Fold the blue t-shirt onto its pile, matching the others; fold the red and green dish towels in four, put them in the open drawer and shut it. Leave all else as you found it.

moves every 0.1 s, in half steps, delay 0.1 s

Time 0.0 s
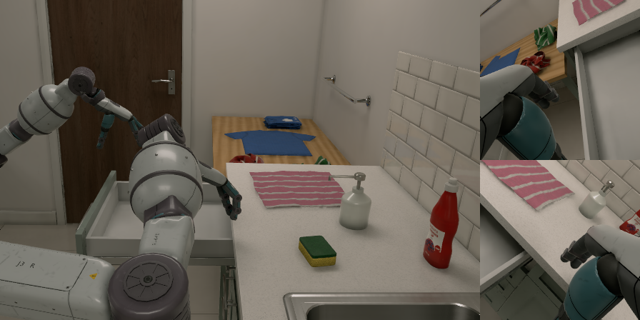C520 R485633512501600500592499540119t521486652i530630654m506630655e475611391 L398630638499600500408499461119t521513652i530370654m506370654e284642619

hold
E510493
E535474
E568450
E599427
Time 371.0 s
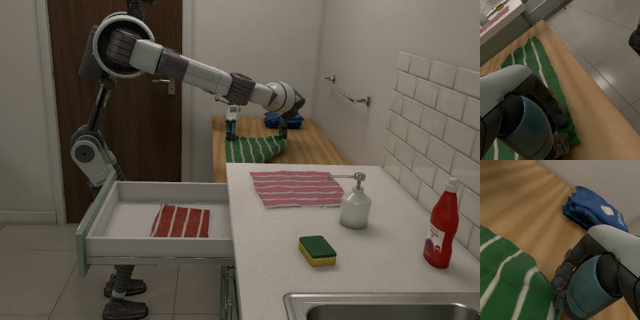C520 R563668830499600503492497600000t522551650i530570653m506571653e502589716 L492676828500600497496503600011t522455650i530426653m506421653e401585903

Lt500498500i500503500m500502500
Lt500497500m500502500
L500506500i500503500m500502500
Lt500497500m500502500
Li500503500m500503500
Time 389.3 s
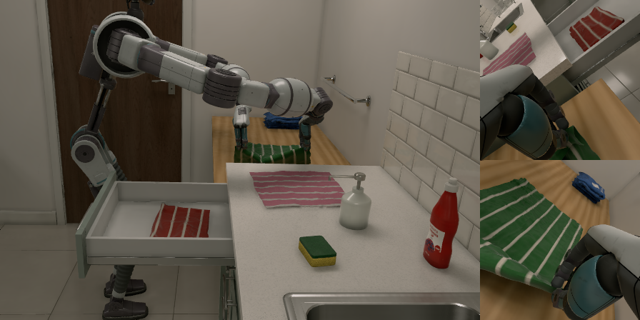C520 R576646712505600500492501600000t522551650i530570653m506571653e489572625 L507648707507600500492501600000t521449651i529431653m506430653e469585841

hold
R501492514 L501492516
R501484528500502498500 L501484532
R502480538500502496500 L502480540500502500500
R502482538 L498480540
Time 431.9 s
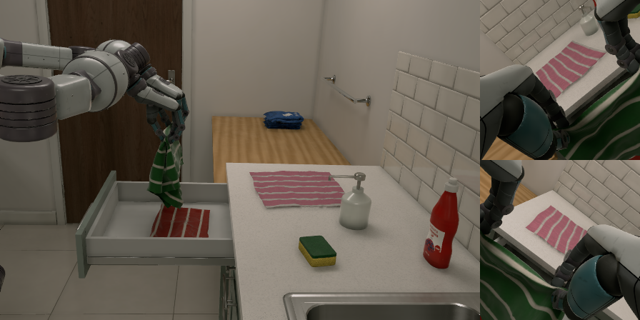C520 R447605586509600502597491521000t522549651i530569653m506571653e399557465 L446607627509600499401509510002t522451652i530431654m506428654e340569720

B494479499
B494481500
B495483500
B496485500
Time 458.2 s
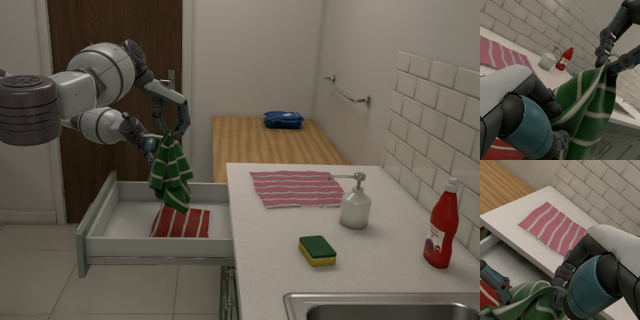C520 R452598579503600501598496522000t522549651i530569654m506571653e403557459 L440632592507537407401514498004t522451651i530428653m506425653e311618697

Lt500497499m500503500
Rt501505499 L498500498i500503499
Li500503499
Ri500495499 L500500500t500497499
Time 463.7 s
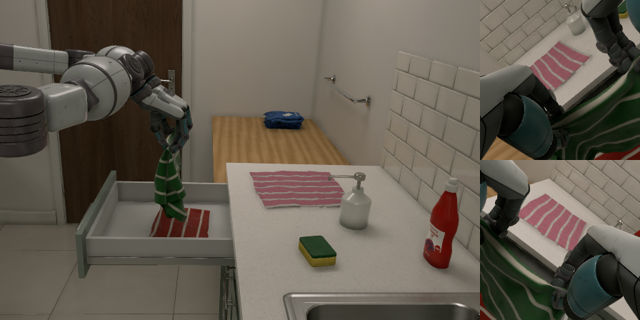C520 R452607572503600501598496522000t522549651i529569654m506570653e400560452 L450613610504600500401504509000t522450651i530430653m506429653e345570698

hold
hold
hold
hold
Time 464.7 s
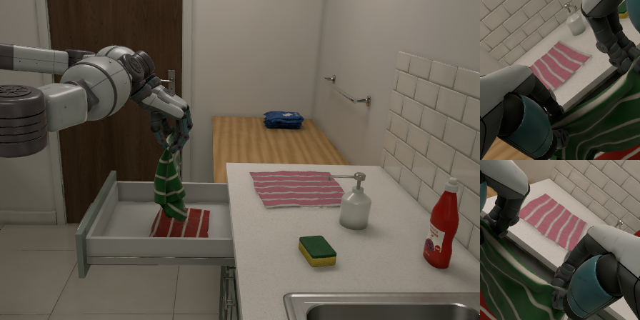C520 R452607572503600501598496522000t522549651i529569654m506570653e400560452 L450613610504600500401504509000t522450651i530430653m506429653e345570698

R498490502 L498512500482500499500t499516505i500485504m499483504
R498488504 L498516502478500499500t499541505i500459504m499464504
R498488506498500500500 L498514504478500499500t500553502i500453502m500451500
R498488504 L498514502478500499500t500542498i500461497
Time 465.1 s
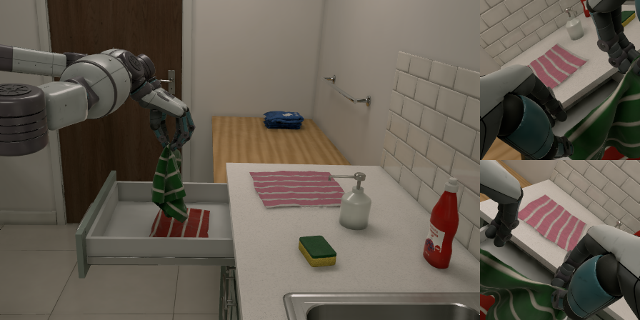C520 R452605572504600501598496522000t522549651i529569654m506569653e400559452 L450615609503599488401505509051t521475656i530403658m505404657e341573700

R498488504 L498514500476500498500t500525496m501479497
R498490502 L500516498476500498500t500511498
R498490502 L500514496478500499500
R498490502 L500514494478500499500
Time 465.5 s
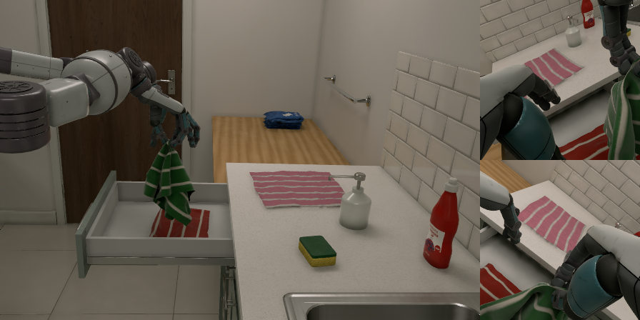C520 R451603573503600501598497522000t522549651i529569654m506569653e400558453 L450618608505596471401507508114t521509653i530375655m506375654e336579703

R498490502 L498516494478500499500e479520509
R498490502 L498516494478500497500e479518509
R498490504 L500514494478500497500
R498490504 L499512490478500499500
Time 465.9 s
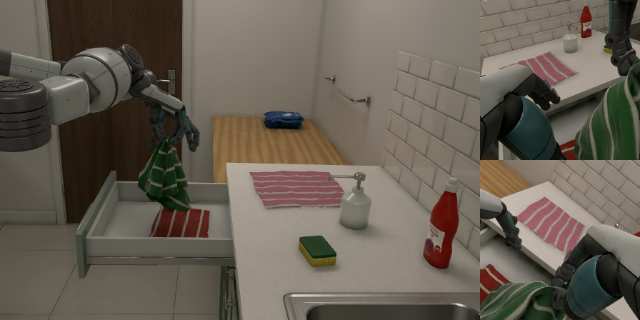C520 R451601573503600501598497522000t522549651i529569654m506569653e401558453 L450621606505590457401509507115t521510653i530374655m506374654e332583704

R498492502 L499516488478500499500
R500494502 L499516488478500499500
R500494502 L499514488476500500500
R498494502 L499512488476500498500
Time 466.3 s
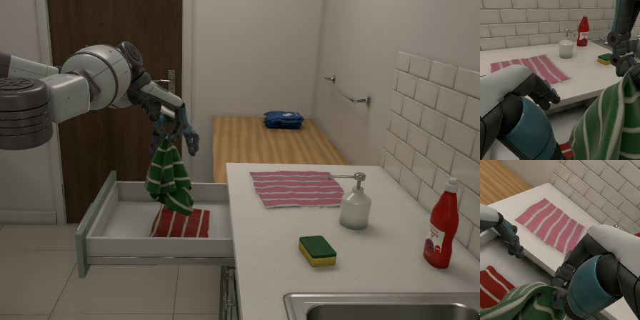C520 R451599574503600501598497522000t522549651i529569654m506569653e401557454 L450623603506582443401511505115t521510653i530374655m506374654e328588704

R498494502 L499514490478500499500
L500508506482500501500
R500498500 L503498522486502503500
L502496532488504505500
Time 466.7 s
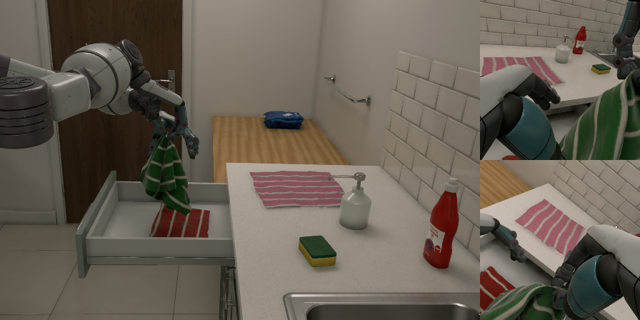C520 R451598574503600501598496522000t522549651i529569654m506569653e401557454 L449625603505573431401511504115t521510653i530374655m506374654e325593704

R498500500500498500500 L502496532488506505500
R498500500500486500500e493494486 L504496530488506505500
R498500500500472502500 L504494530488504505500
R498498498500464502500 L504496530488504507500
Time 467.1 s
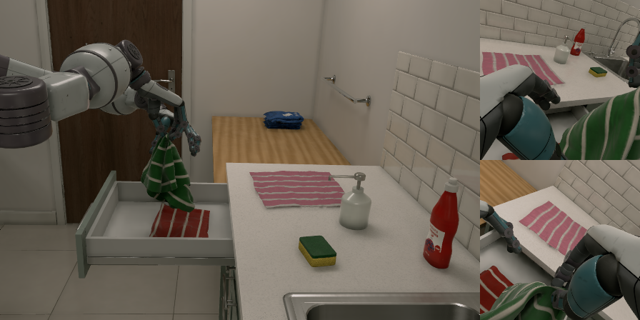C520 R450598575503600500596497528000t522549651i529569654m506569653e401556453 L450623609500566425401508507115t521510653i530374655m506374654e323594705

R496502498500464502500 L502500528488504507500
R498498498500464500500 L503500518488504505500
R498496500500464500500 L503506510488504503500
R496498500500464502500e491496481 L504510506488504503500e503518492
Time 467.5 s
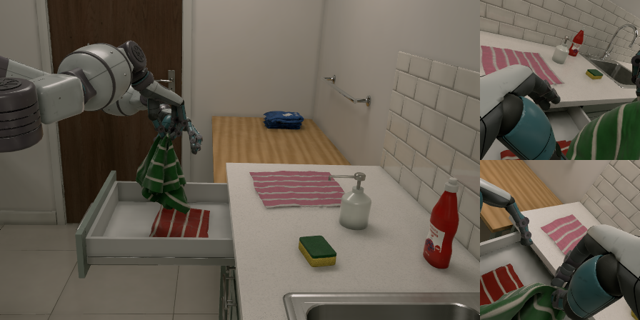C520 R449598574503600500585498553000t522549651i529569654m506569653e398556449 L450623614495560420401505509115t521510653i530374655m506374654e322597704

R496498500500464502500 L504510506488504503500
R498498500500464502500 L504508506488504503500
R498500500500466502500 L502508504488504503500
R498500500500480502500
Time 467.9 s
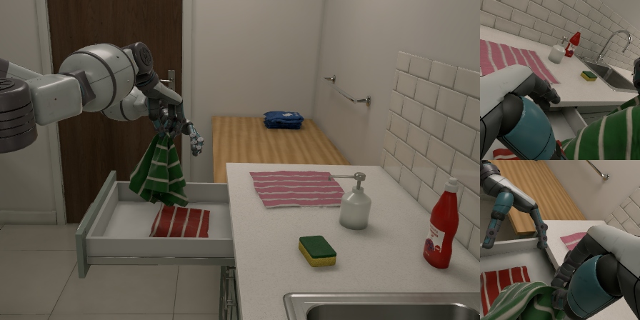C520 R449598574502600500568499574000t522549651i529569654m506569653e397556446 L451625615492552415401504512115t521510653i530374655m506374654e322601702

hold
R500498500502498500500 L500498500500500500500
hold
hold
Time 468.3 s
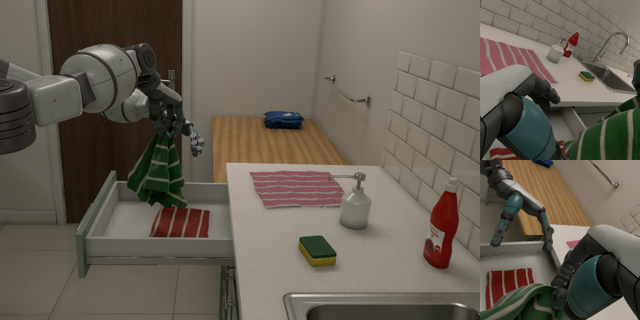C520 R448598575501600501563499578000t522549651i529569654m506569653e397557445 L451625615491550414401503513115t521510653i530374655m506374654e322603701

hold
hold
L500502502
L500502504
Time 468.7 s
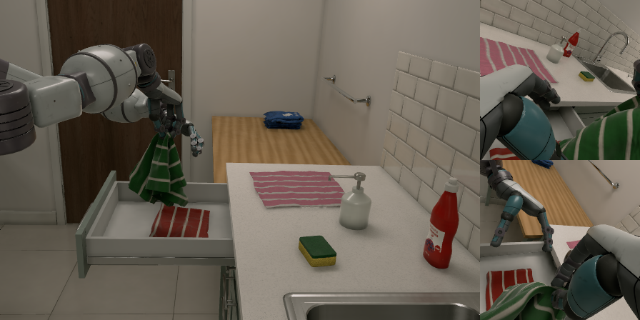C520 R449598574501600501563499578000t522549651i529569654m506569653e396557445 L451625615491551414401503513115t521510653i530374655m506374654e322603701

hold
hold
hold
hold
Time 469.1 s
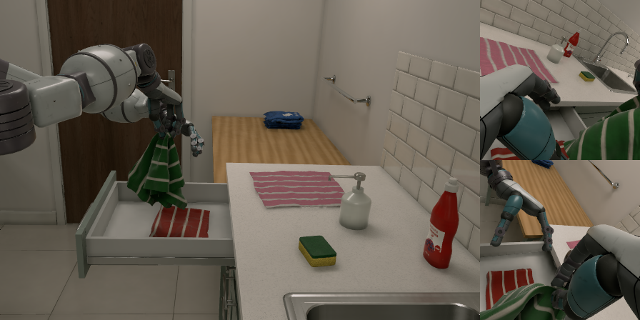C520 R449598574501600501563499578000t522549651i529569654m506569653e396557445 L451625615491551414401503513115t521510653i530374655m506374654e322603701

hold
hold
R498500500498486500500 L500504502496502502500
R496500500498472500500 L502506504490504503500
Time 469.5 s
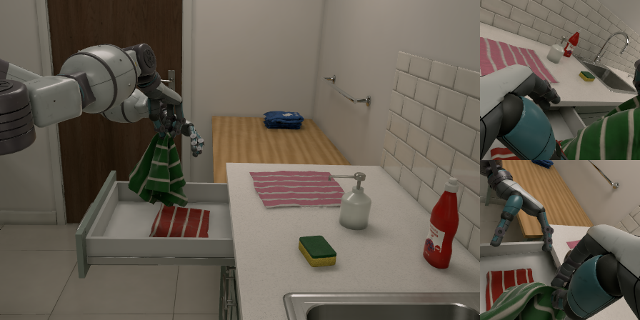C520 R448598574501600501562499578000t522549651i529569654m506569653e396557445 L451625615490550414401503513115t521510653i530374655m506374654e322603701

R496500500498464502500 L504510504488504503500
R496500500500464502500e500498502 L504508504488504503500
R498498500500464502500 L502508504488504503500
R496498498500464502500 L502508504488504503500
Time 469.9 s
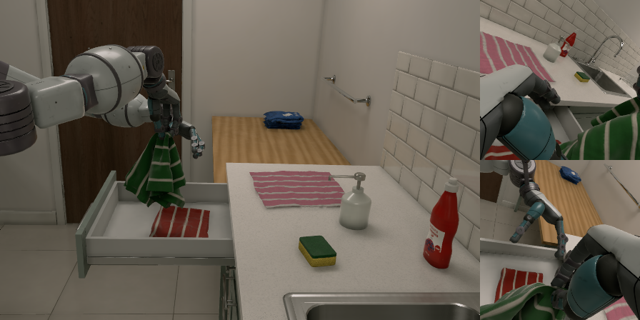C520 R447598574501600500540500592000t522549651i529569654m506569653e397557445 L451627616487543411401502516115t521510653i530374655m506374654e323607698

R494500500498464502500 L502512504488504505500
R496500502498464502500 L504510504488504505500
R498498502498464502500 L506508506488504503500
R498500500500464502500 L504510504488504503500
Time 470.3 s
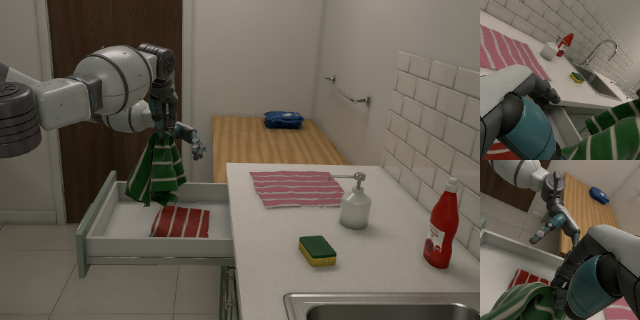C520 R446598574500600499514501599000t522549651i529569654m506569653e398559448 L452628617483534408402501518115t521510653i530374655m506374654e324611694

R496498500498464500500 L502510504488504503500
R494500500498464500500e511500521 L502508504488504503500
R494498500498464498500 L502508502488504503500
R496500500498466498500 L502510504488504503500
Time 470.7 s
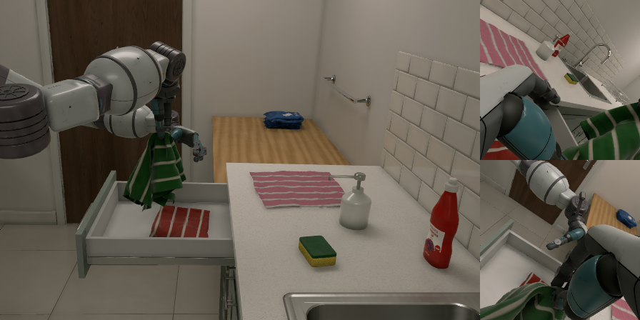C520 R446597574501600498487502599000t522549651i529569654m506569653e400560452 L452630617480526406402501521115t521510653i530374655m506374654e326615690

R496500500498466500500 L504508504488504503500
R496500500498464500500 L504508502490504505500
R496500500498464500500 L502506502494502502500
R496500502496464498500e514494531
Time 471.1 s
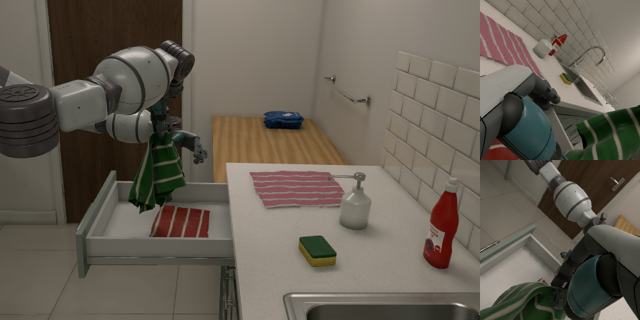C520 R445597574503600498461503592000t522549651i529569654m506569653e402561457 L453631618476518405403500524115t521510653i530374655m506374654e328618687

R496498500496464498500 Le502496502
R494498502498464500500
R494498500498464500500
R494502500496464500500
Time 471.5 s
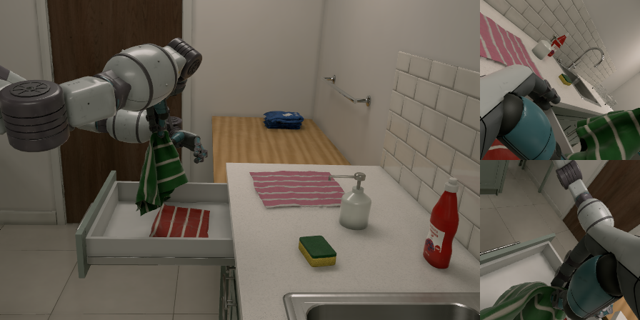C520 R444597574504600497438505578000t522549651i529569654m506569653e405561464 L453631618477518404403501524115t521510653i530374655m506374654e328617686

R496500500496466498500
R496498500498466498500
R496498500498464498500
R496498500498464498500e510490531
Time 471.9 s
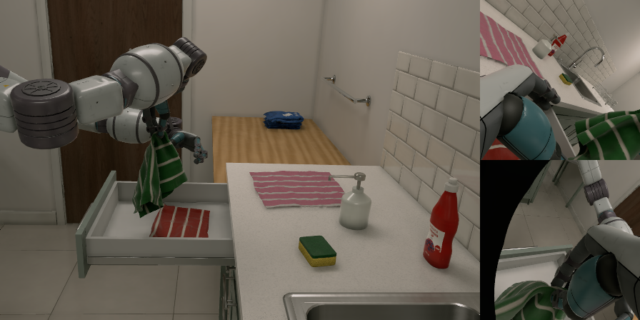C520 R443597574506600497420507560000t522549651i529569654m506569653e407561470 L453631618477518404403500524115t521510653i530374655m506374654e328617686

R494498500496464500500
R496500500496464500500
R496500500498464498500
R496500500498468498500
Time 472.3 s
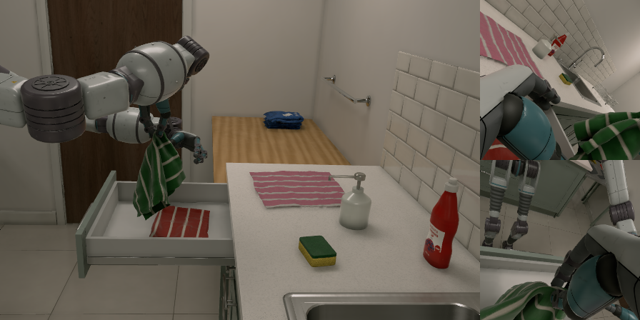C520 R442597574507600498407508536000t522549651i529569654m506569653e409560477 L453631618477518404403500524115t521510653i530374655m506374654e328617686

R496498500498480498500
hold
hold
hold
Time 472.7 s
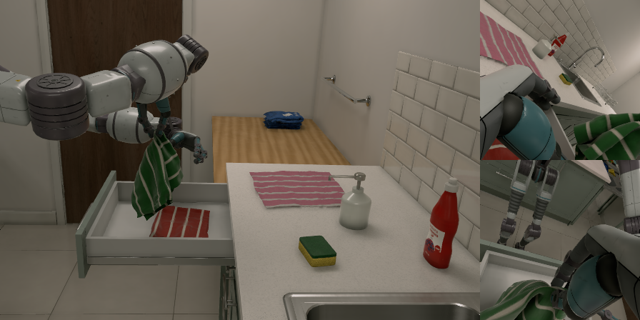C520 R442597574509600498403509524000t522549651i529569654m506569653e410559480 L453631618477518404403500524115t521510653i530374655m506374654e328617686

hold
hold
hold
hold
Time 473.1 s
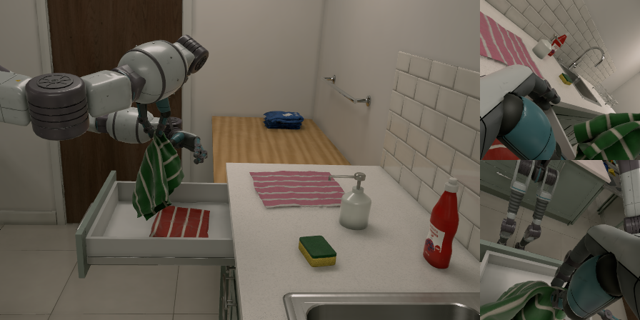C520 R442597574509600498403509524000t522549651i529569654m506569653e410559480 L453631618477518404403500524115t521510653i530374655m506374654e328617686

hold
hold
hold
hold
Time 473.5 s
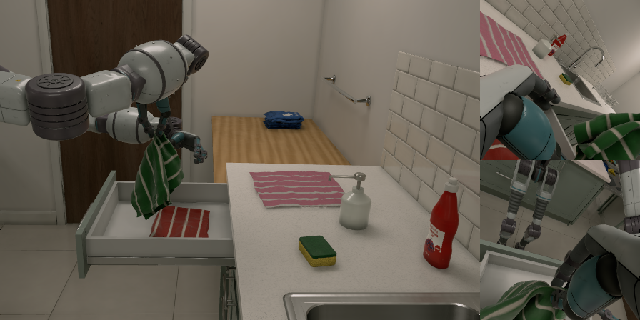C520 R442597574509600498403509524000t522549651i529569654m506569653e410559480 L453631618477518404403500524115t521510653i530374655m506374654e328617686

hold
hold
hold
hold
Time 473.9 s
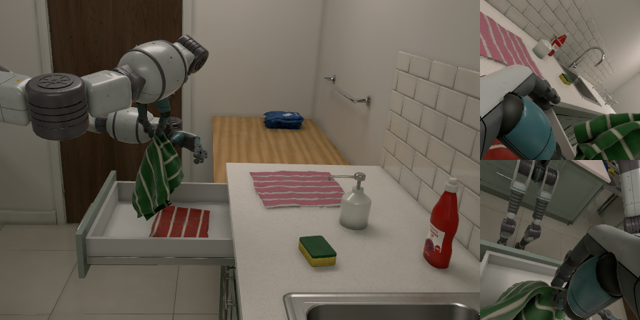C520 R442597574509600498403509524000t522549651i529569654m506569653e410559480 L453631618477518404403500524115t521510653i530374655m506374654e328617686

hold
hold
hold
hold
hold
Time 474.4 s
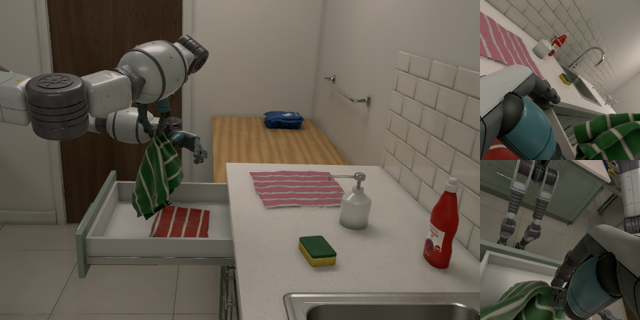C520 R442597574509600498403509524000t522549651i529569654m506569653e410559480 L453631618477518404403500524115t521510653i530374655m506374654e328617686

L499496482502498500500t500499500i500502500m500502500
L497490462506496500500t500496500i500505500m500505500
L495488454508494499500t500495500i500505500m500506500
L495488456508494497500t500495500i500505500m500505500
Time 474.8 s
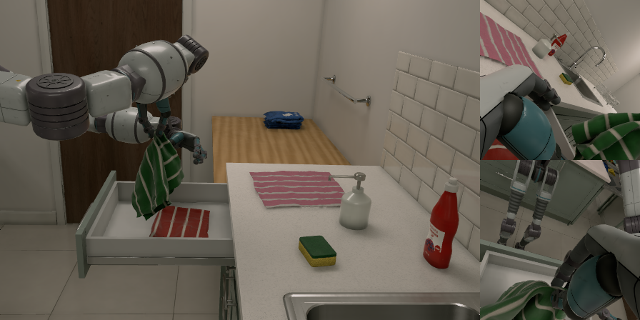C520 R442597574509600498403509524000t522549651i529569654m506569653e410559480 L453631614478519404403500523111t521508653i530377655m506376654e328617687

L497490456508494497500t500498500i500501500m500501500e495490512
L497490454508494497500t500494501i500504500m500502500
L497488456508494499500t500499500i500501500m500501500
L495488458508494499500t500495500i500503500m500502500
